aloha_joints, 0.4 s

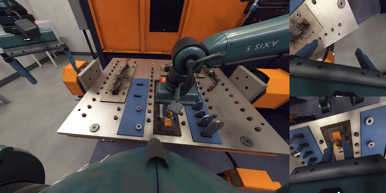R joints 123 27 -109 123 -66 73 -93, 323 -64 88, -1 0 -100, 0 100 0, 26. L joints 142 67 -116 109 -64 105 85, 370 334 206, -1 0 -100, -70 72 0, 110. Torso joints 250. Base. Head 5 45. Camera 110 7 381, 70 6 -71, 9 -100 0
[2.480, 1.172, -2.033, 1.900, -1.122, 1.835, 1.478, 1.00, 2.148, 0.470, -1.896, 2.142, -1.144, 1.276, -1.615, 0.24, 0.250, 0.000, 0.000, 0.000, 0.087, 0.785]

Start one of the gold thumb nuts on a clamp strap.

[2.480, 1.173, -2.032, 1.900, -1.122, 1.835, 1.478, 1.00, 2.145, 0.475, -1.897, 2.148, -1.148, 1.273, -1.614, 0.00, 0.250, 0.000, 0.000, 0.000, 0.085, 0.784]
